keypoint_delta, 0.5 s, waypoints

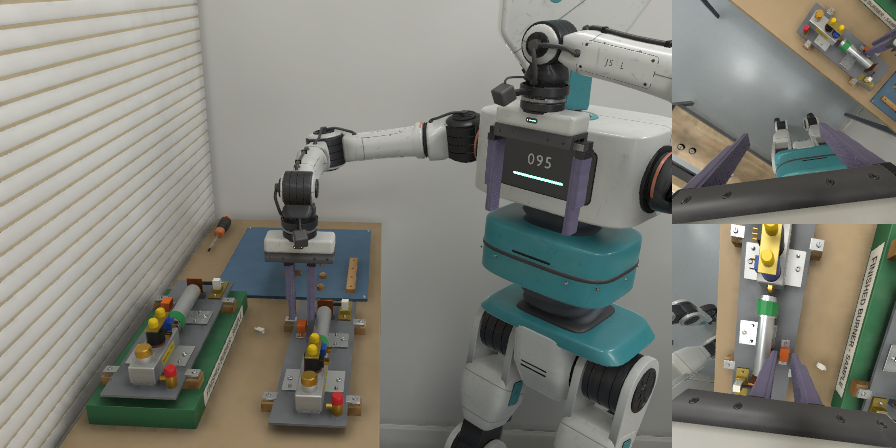R -70 605 1046, 0 100 0, -100 0 7, 25. L 303 340 891, 0 100 0, -65 0 76, 128. Base. Camera 664, 0 37 93, 100 0 0

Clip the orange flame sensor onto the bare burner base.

R550396484500501500500501500 L500500500 B500500500
